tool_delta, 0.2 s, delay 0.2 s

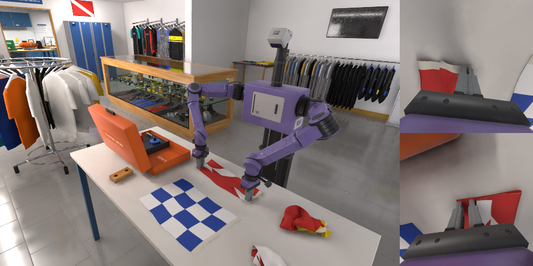R 19 761 1190, 0 100 0, 78 0 62, 16. L 262 760 896, 0 100 0, -78 0 -63, 4. Base. Camera 776, 1 41 91, 100 -2 0

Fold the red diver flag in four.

R500503503496500500500 L500497504507500500503 B500500500
